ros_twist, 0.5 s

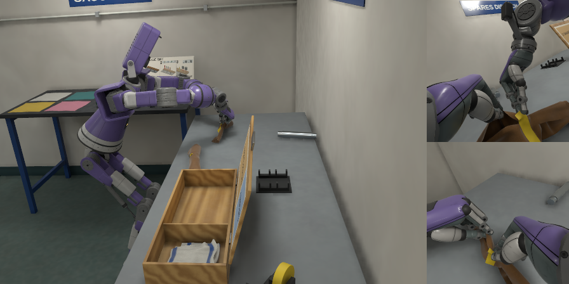R 580 -1 934, -45 39 -80, 88 35 -32, 0, tips 15 41 125, 16 53 126, 6 45 63, -10 43 56. L 597 42 950, 39 -41 -83, -80 30 -52, 0, tips 13 -41 125, 17 -52 126, 6 -45 63, -10 -43 56. Base. Camera 795 -2041 1628, -12 92 -37, 99 11 -6

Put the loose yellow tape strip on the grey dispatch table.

right_twist: {linear: {x: -0.015, y: -0.007, z: 0.002}, angular: {x: 0.00, y: 0.00, z: 0.00}}
right_gripper: {position: 0.000}
right_thumb: {thumb_x: 0.000, thumb_y: 0.000, thumb_z: 0.000}
right_index: {index_x: 0.000, index_y: 0.000, index_z: 0.000}
right_middle: {middle_x: 0.000, middle_y: 0.000, middle_z: 0.000}
right_ring: {ring_x: 0.000, ring_y: 0.000, ring_z: 0.000}
left_twist: {linear: {x: 0.000, y: 0.000, z: 0.000}, angular: {x: 0.00, y: 0.00, z: 0.00}}
left_gripper: {position: 0.000}
left_thumb: {thumb_x: 0.000, thumb_y: 0.000, thumb_z: 0.000}
left_index: {index_x: 0.000, index_y: 0.000, index_z: 0.000}
left_middle: {middle_x: 0.000, middle_y: 0.000, middle_z: 0.000}
left_ring: {ring_x: 0.000, ring_y: 0.000, ring_z: 0.000}
cmd_vel: {linear: {x: 0.000, y: 0.000}, angular: {z: 0.000}}
